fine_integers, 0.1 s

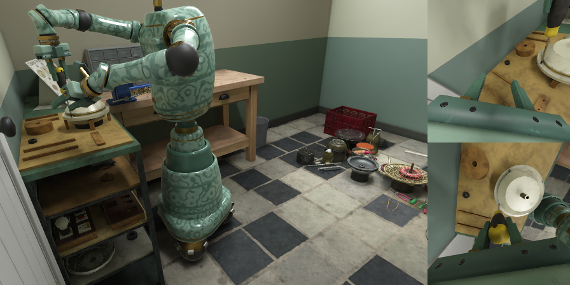R 514 11 1067, 0 -1 -100, -84 -54 0, 32. L 525 192 994, 71 -53 -47, -71 -58 -41, 56. Base. Camera 487 1224 1237, -42 -80 -42, -87 49 -5
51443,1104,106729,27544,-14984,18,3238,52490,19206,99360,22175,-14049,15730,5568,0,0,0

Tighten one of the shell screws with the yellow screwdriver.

51409,1092,106978,27533,-15030,45,0,52472,19210,99345,22176,-14050,15758,5568,-5,3,2
